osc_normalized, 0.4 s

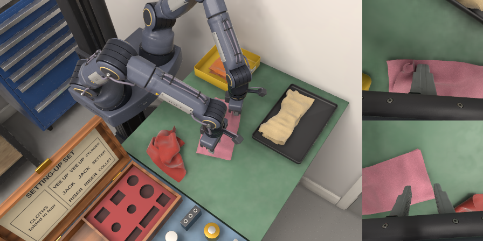R 548 -101 79, -5 6 -100, 14 -99 -7, 38. L 512 98 15, -1 2 -100, 39 -92 -2, 0. Camera 889 -548 1091, -41 38 -83, 78 62 -10

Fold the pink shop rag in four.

[-0.055, -0.011, -0.011, 0.017, -0.053, 0.320, 0.20, 0.000, 0.000, 0.000, 0.000, 0.000, 0.000, 1.00]
